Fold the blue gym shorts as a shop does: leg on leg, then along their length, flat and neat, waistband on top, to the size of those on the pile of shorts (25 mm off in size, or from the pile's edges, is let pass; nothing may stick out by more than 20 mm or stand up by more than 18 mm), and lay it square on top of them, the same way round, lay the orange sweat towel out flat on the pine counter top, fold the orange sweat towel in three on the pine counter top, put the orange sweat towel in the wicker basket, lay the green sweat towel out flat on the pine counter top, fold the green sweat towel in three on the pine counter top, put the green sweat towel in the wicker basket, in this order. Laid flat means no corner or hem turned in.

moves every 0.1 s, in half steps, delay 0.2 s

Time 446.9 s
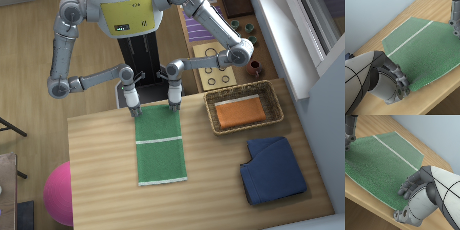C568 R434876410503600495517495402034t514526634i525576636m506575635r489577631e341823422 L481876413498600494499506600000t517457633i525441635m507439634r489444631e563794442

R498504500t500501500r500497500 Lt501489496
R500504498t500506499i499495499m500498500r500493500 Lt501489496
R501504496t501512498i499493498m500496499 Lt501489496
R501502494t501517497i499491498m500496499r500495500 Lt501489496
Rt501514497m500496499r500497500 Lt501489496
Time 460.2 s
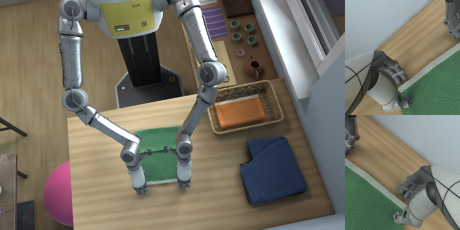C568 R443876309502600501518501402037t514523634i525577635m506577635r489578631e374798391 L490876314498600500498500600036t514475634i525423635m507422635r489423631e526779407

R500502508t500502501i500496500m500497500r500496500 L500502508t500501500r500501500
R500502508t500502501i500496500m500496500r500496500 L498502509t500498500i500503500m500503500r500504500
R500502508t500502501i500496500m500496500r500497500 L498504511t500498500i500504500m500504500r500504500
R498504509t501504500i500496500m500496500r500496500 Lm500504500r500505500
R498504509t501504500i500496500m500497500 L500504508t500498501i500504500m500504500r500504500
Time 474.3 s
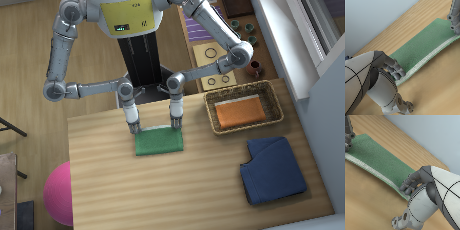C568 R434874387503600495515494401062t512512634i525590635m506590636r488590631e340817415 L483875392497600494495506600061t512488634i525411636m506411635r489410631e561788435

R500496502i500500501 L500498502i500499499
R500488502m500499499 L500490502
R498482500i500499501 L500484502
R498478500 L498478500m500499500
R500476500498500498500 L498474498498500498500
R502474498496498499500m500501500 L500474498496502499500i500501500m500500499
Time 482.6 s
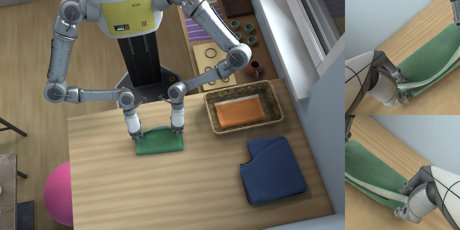C568 R437875372505599486518485403008t516533634i525556635m507559635r489552631e342815412 L484875376499599484497516599009t515469635i525446636m507442636r489448632e559787432

Rt502519494i498490496m499495498 Lt503477493
Rt502519494i498489496r500499500 Lt502478493
Rt502519494 Lt502478493i498511496
Rt502519494 Lt503478493
Rt502520494m500495498 Lt503478493
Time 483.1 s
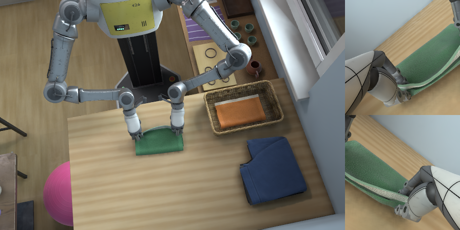C568 R437875372506599486518485403006t516535634i525555636m506559635r489552632e342815412 L484875376499599485497515599006t516467635i524446636m506443635r489448632e559787432

Rt502520494 Lt503478493
Rt502520494 Lt503478493
R498498500t502520494i497489496m499494498 L500498502t502478493
R500488498498500500500t502520494 L502488500498498500500t503478493
R499478496496500501500t502520494 L502478498t502478493
R499468496496500501500t502521494i497489496 L501470496496500499500t502478493
R499464496496500499500t502520493i497488495 L499464494494500499500t502478493
R499462494496500499500t502520493m500494497e497484486 L499460494494500499500t502479493e505478493
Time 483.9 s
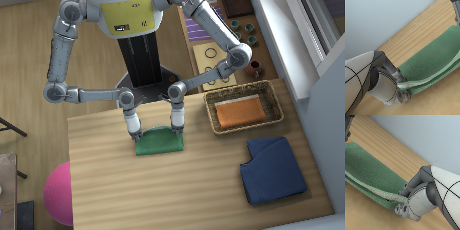C568 R437872371505599484518484403004t516536635i525555636m506557635r489551632e342814411 L484872376498599484497516599005t516466635i525446636m506443635r489448632e560786432

R500460492496500499500t502520493e499482484 L500458492496500499500t502479493e504474491
R501458487494500499500t502520493e501484485 L501458487494500499500t502479493e505476493
R501456485494500499500t502520493e501484485 L501458485494500499500t502479493e505478495
R501454484494500499500t502520493e501482485 L501454484494500499500t502479493e505476495
R502454481493500497500t502520494e501482484 L502452481494500499500t502479493e505474495
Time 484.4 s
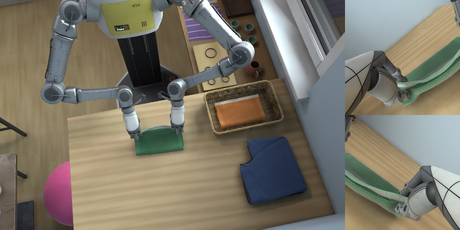C568 R437862368506598481518480404003t516537635i525556636m506558635r489551632e341811409 L485862373499598479497521598005t516465635i525445636m506443635r489448632e561781431

R502452481491502498500t502520494e503482483 L502452481492500500500t502479493e505474495
R500452482492502500500t502520494 L502452481492500500500t502479493e505474495
R503450483494500499500t502519493 L503452483494500499500t502479493e505474495
R503448483494500499500t502519493i497486495m500493497 L503450483494500499500t502479493e505472495
R501450485496500499500t502519493 L501448485t502479493e505470495
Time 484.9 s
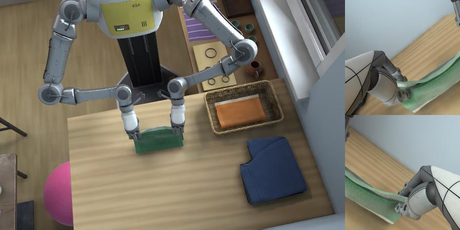C568 R438850363507596474517474405003t516537635i525556636m506558635r489551632e341806405 L485850368499596473497527596005t516465635i525445636m506443636r489448632e563774430

R501450485496500499500t502520493 L499448486496500501500t502479493m500506497e503470495
R499450486496500499500t502520493 L499450486496500501500t502479493e503470495
R499448486496500499500t502520493 L501450485496500499500t502479493e503470495
R500450488t502520493 L501450487496500499500t502479493e504474497
R500452490496500501500t502520493 L500452490496500501500t502479493e501470496
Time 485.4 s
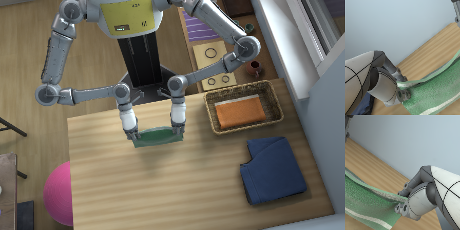C568 R438837358508595470517469406003t516537635i526555636m507558636r489551632e341800400 L486837363499595469497531595005t516465635i525445636m506443636r489448632e564766429

R502452489t502520493 L500454490496500501500t502479493
R500456492496500499500t502520493 L500456490496500499500t502479493
R500460492t502520493 L498458492t502479493
R498462492t502520493 L499460494498500500500t502479493
R499464494498500500500t502520493 L499464494496500501500t502479493
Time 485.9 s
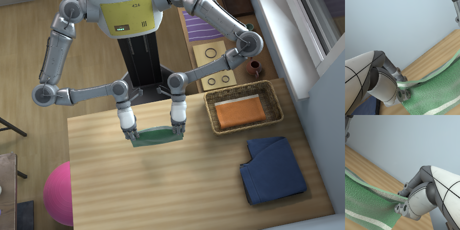C568 R439825354508594468517467407003t516537635i526555636m507558636r489551632e342795397 L486825359499594466497534594005t516465635i525445636m506443636r489448632e565759429

R499466496496500499500t502520493e500480490 L499468494t502479493
R499470496t502520493 L499470496t502479493
R500480498498500500500t502520493 L500478498498500498500t502479494
Rt502520493 Lt502479494
Rt502520493 Lt502480494
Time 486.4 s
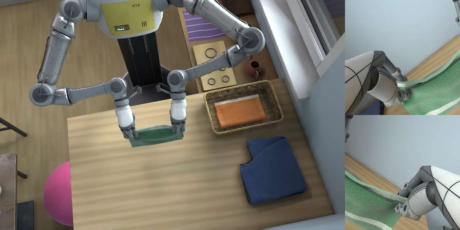C568 R439815352509593465516464408003t516537635i526555636m507558636r489551632e342790394 L486815357499593464497536593005t516465635i525445636m506443636r489448632e566753429

R498498502t502520493 Lt502480493i497514495
Rt502520493 Lt502479493m500507497e497494496
Rt502520493 Lt502479493
Rt502520493 Lt502479493
Rt502520493 Lt502479493
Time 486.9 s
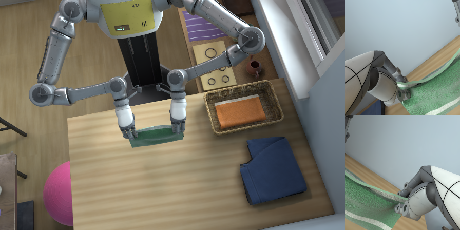C568 R439815352509593465516464408003t516537635i526555636m507558636r489551632e342789394 L486815357500593463497537593004t516465635i525445636m507443636r489448632e566752428

Rt502520493 Lt502479493
Rt502520493 Lt502479493
Rt502520493 Lt502479493 B500500501
Rt502520493 Lt502479493 B500500510
Rt502520493 Lt502479493 B500500526
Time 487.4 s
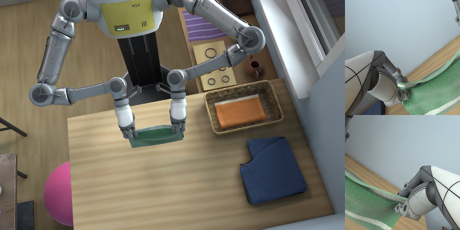C568 R439815352509593465516464408003t516537635i526555636m507558636r489551632e342789394 L486815357500593463497537593004t516465635i525445636m507443636r489448632e566752429

Rt502520493 Lt502479493 B500500544
Rt502520493 Lt502479493 B500500556
Rt502520493 Lt502479493 B500500564
Rt502520493 Lt502479493 B500500567
Rt502520493 Lt502479493 B500500565
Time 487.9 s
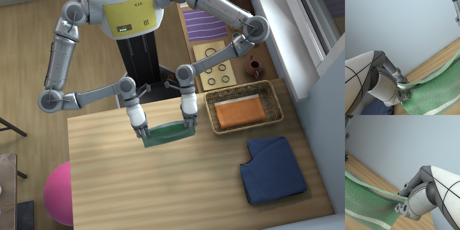C568 R456815353513593466527464411003t516537635i526555636m507558636r489551632e355789384 L503815364504593464486537592004t516465635i525445636m507443636r489448632e574752444

Rt502520493 Lt502479493 B500500556
Rt502520493 Lt502479493 B500500543
Rt502520493 Lt502479493 B500500527
Rt502520493 Lt502479493
Rt502520493 Lt502479493
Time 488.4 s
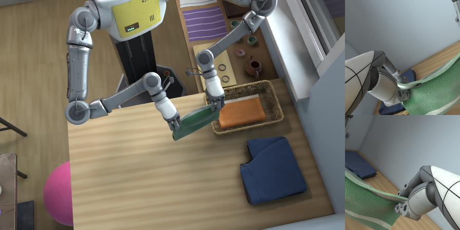C568 R490815363520593470546464419003t516537635i526555636m507557636r489551632e386789370 L533815383512593465466537587004t516465635i525445636m507443636r489448632e584752479

Rt502520493 Lt502479493
Rt502520493 Lt502479493
Rt502520493 Lt502479493
Rt502520493 Lt502479493
Rt502520493 Lt502479493
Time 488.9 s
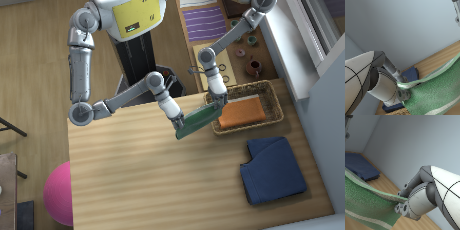C568 R491815363520593470547464419003t516537635i526555636m507557636r489551632e386789369 L534815384512593465465537586004t516465635i525445636m507443636r489448632e584752479

Rt502520493 Lt502479493
Rt502520493 Lt502479493
Rt502520493 Lt502479493
Rt502520493 Lt502479493
Rt502520493 Lt502479493
Rt502520493 Lt502479493
R505498505t502520493 L505498503t502479493
R516496509500502500500t502520493 L517496503500502500500t502479493
R527496513500506500500t502520493 L531496504500506500500t502479493
R534496515500506500500t502520493 L540496506500506500500t502479493
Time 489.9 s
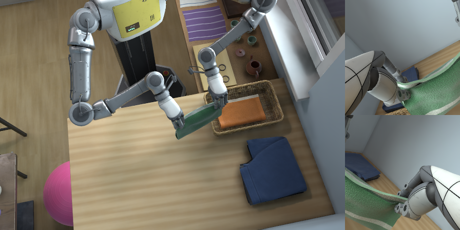C568 R492815364520593470547464419003t516537635i526555636m507557636r489551632e388790370 L535815384512593466465537586004t516465635i525445636m507443636r489448632e585752480

R539496519498506500500t502520493 L542496507500506500500t502479493
R541496520498508500500t502520493e562504505 L544494505500508500500t502479493
R543496522500508500500t502520493e565502507 L548496506500508500500t502479493e511484541
R547496521500508500500t502520493e566504511 L553496507498508500500t502479493e511484541
R549496520500508500500t502520493e569504516 L555496507498508500500t502479493
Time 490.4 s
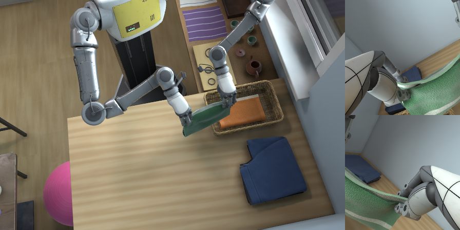C568 R502814368518593469541464416003t516537635i526555636m507557636r489551632e404792371 L546814385510593465471536589004t516465635i525445636m507443636r489448632e588748491

R551496520500510498500t502520493e569504518 L555496507500510500500t502479493
R554496522500510498500t502520493e572502520 L557496507500510500500t502479493
R555498521500510500500t502520493e572500524 L559496508500510500500t502479493
R555498521500510500500t502520493e571498526 L561496510500510500500t502479493
R558498523498508498500t502520493m499493497e569496528 L561498510500508500500t502479493
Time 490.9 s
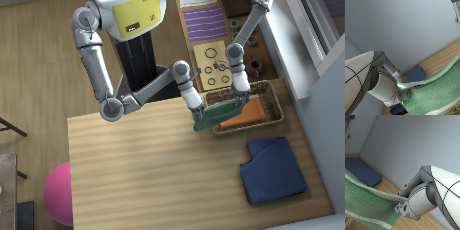C568 R515814372516593468535464413003t516537635i526555636m507557636r489551632e419793375 L560814386507593464478536590004t516465635i525445636m507443636r489448632e590745501

R562502524498506498500t502520493e570494532 L566500511498506500500t502479493
R568502523500506500500t502520493e571492536 L572502514498506500500t502479493
R570506524500506500500t502520493e572490540 L576504513500506500500t502479493
R568508525500504498500t502520493e568490541 L574508513500506500500t502479493
R559510520500504498500t502520493 L564508511500506498500t502479493
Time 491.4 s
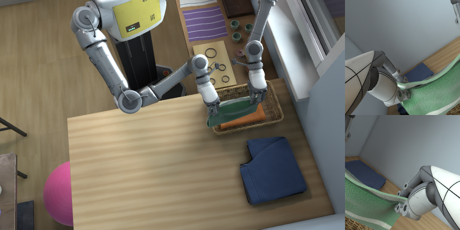C568 R532815378513593466528464411003t516537635i526555636m506557636r489551632e438792383 L578814389504593463484537592004t516465635i525445636m507443636r489448632e591744510

R548512515500504498500t502520493 L551512510500504498500t502479493
R533514511500504498500t502520493 L536512507500504500500t502479493
R518516507502504500500t502520493 L521516504t502479493
R509522502t502520493 L511522502502502500500t502479493
R502532502504500499500t502520493 L504532499504502499500t502479493
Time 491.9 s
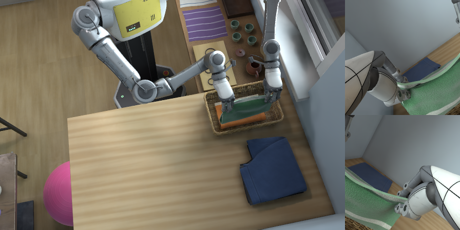C568 R548819383511593466524464410003t516537635i526555636m506557636r489551632e453790394 L595818391502593464489536593004t516465635i525445636m507443636r489448632e591749515

R500540500504500499500t502520493 L502538500504500499500t502479493
R498544498504500499500t502520493e500512508 L500544500504500499500t502479493
R498544500504500501500t502520493 L498542500504500499500t502479493
R498540498t502520493 L498540500t502479493
R498528500t502520493 L498528500502500500500t502479493
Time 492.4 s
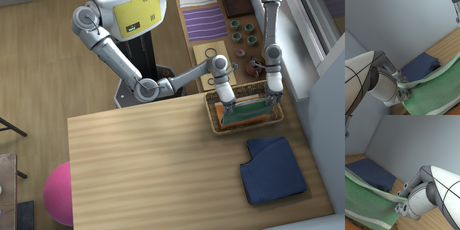C568 R550829383510594469523467408002t516537635i526555636m506557636r489551632e453794397 L597829391502594467490533594004t516465635i525445636m507443636r489448632e591756512

R496512501t502520493 Lt502478493
Rt502520493 Lt502478493
Rt502520493 Lt502478493
Rt502520493 Lt502478493
Rt502520493 Lt502478493
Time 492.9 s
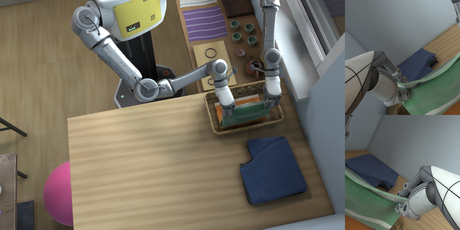C568 R550834383510595470523468408002t516537635i526555636m506557636r489551632e452796398 L597834391502595468490532594004t516465635i525446636m507444636r489448632e590759511

Rt502520493 Lt502478493
Rt502520493 Lt502478493
Rt502520493 Lt502478493
R496496501502500500500t502520493 Lt502478493
Rt502520493 Lt502478493
Rt502520493 Lt502478493
Rt502520493 Lt502478493
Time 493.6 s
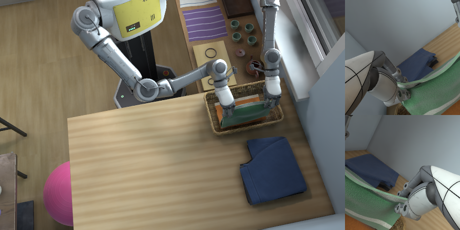C568 R550834383510595470523469408002t516537635i526555636m506557636r489551632e452796398 L597834391502595468490532594004t516465635i525446636m507444636r489448632e590759511

Rt502520493 Lt502478493
R497502505t502520493 L496502503t502478493
R497510507t502520493 L497508505502500500500t502478493
R498516509502500500500t502520493 L498514509t502478493
R496518511t502520493 L496516511502500500500t502478493
R495518513504500501500t502520493 L497520515504502501500t502478493
R495518515504500501500t502520493 L495518517t502478493
